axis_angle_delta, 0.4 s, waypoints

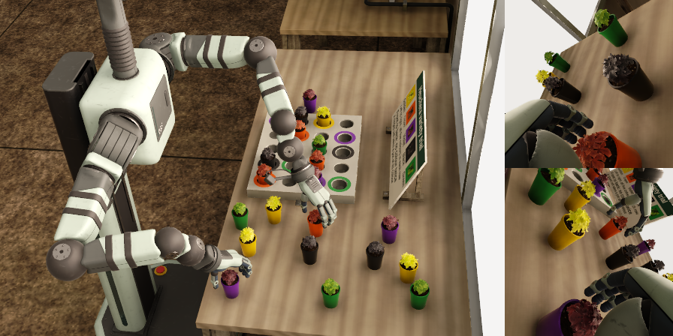R 349 -325 65, -1 0 -100, 71 70 0, 66, tips 12 0 104, 18 78 106, 3 79 106, -11 78 102. L 541 -93 65, 0 0 -100, -79 61 0, 65, tips 12 0 104, 18 -78 105, 3 -78 105, -11 -79 102. Base. Camera 692 -1399 1370, -18 74 -65, 98 17 -8

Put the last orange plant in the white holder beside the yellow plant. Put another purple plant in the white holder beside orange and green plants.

right position: -0.1 0.0 -1.3; rotation: -0.42 -0.91 -0.01 0.1; gripper: 6.6; thumb: 0.0 0.0 0.0; index: 0.0 0.1 0.0; middle: 0.0 0.0 0.0; ring: 0.0 0.0 0.0
left position: -0.1 0.0 -1.3; rotation: 0.70 0.69 0.19 0.2; gripper: 6.6; thumb: 0.0 0.0 0.0; index: 0.0 0.0 0.0; middle: 0.0 0.0 0.0; ring: 0.0 0.0 0.0
base: 0.0 0.0 0.0
